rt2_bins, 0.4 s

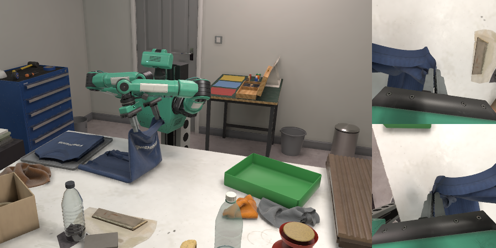R 414 274 1086, -5 35 -94, 99 16 0, 4. L 611 303 1087, -5 28 -96, 99 16 0, 4. Base. Camera 1735 1344 1687, -78 -52 -35, -56 83 2

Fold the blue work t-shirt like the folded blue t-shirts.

0 131 108 111 136 130 128 253 131 108 112 133 129 128 250 128 128 128
